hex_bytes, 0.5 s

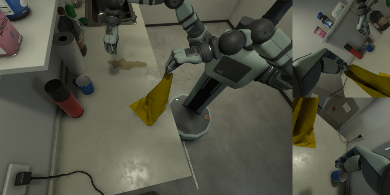R -114 491 518, -1 100 -2, -19 -2 -98, 0, tips 11 34 104, 18 41 105, 3 42 105, -11 42 102. L 112 396 348, -39 92 -4, 92 39 6, 0, tips 12 -31 106, 17 -42 105, 4 -40 106, -10 -38 102. Camera 755, 6 87 49, 100 -7 0

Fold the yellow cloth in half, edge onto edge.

800800800800800800FFF8028237F87FF7F57F4800800800800800800800800800800800800FFF800800800800800800800800800800800800
